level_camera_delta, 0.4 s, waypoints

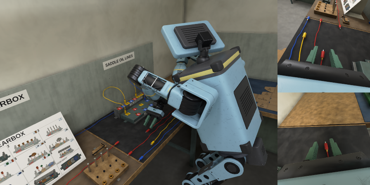R 313 709 1365, 30 58 75, 92 2 -39, 39. L 7 713 962, -53 57 -62, -76 1 65, 40. Base. Camera 760, -3 44 90, 100 8 0

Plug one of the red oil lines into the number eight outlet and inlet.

R499504500501498498500 L500500500 B500500500
